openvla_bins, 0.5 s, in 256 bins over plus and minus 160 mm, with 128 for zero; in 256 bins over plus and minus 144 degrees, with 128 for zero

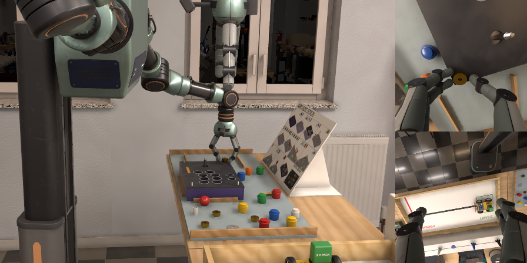R 50 -98 908, -3 97 23, 2 -23 97, 126, tips 0 -75 146, 12 74 147, -12 74 147. L 103 101 2040, -2 97 24, -96 -9 26, 29, tips 0 24 145, 12 -23 146, -12 -23 146. Base. Camera 649, 2 -97 -23

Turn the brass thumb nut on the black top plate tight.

128 128 128 128 128 128 255 128 128 128 128 128 128 128 128 128 129 128 127 129 75 115 60 128 128 128 128 128 128 128 128 128 128 128 128
